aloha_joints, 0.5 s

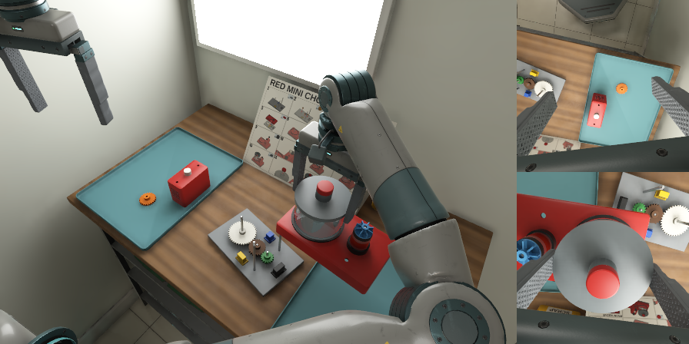R joints 117 67 -93 101 -75 109 -119, 526 -462 260, 1 1 -100, 43 90 1, 118. L joints 135 15 -84 89 -45 105 -97, 435 -1 461, 0 0 -100, 0 100 0, 128. Torso joints 653. Camera 48 -456 803, 68 19 -71, 27 -96 0
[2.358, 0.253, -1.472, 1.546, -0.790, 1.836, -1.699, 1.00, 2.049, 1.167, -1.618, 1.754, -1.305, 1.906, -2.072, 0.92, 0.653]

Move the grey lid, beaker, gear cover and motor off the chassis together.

[2.358, 0.255, -1.472, 1.547, -0.790, 1.836, -1.699, 1.00, 1.965, 1.320, -1.620, 1.671, -1.444, 1.884, -2.402, 0.83, 0.653]
